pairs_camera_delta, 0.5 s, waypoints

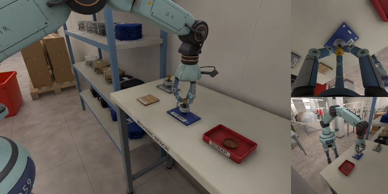R 160 9 654, 2 89 46, -70 34 -63, 20, tips 0 -18 146, 15 9 146, -16 9 146. Base. Camera 390, -3 -89 -46

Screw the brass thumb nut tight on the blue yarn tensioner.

position x=+0 y=-1 z=+0 rotation rx=-0.8 ry=-27.5 rz=-14.2 grip=+15 thumb thumb_x=+0 thumb_y=-8 thumb_z=+0 index index_x=+7 index_y=+4 index_z=+0 middle middle_x=-7 middle_y=+4 middle_z=+0
